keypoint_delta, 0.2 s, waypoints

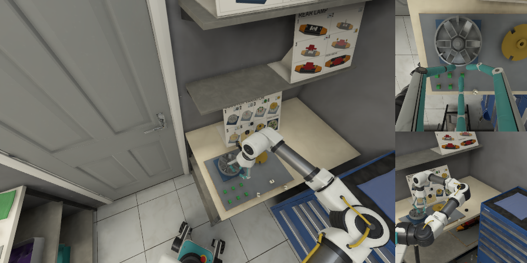R 221 809 302, 0 100 1, 99 0 -14, 31, tips 0 -22 199, 19 11 199, -19 11 199. Base. Camera 919, 0 82 57, 100 0 0

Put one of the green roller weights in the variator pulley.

R525532455495499498503499497t500500500i500500500m500500500 B500500500
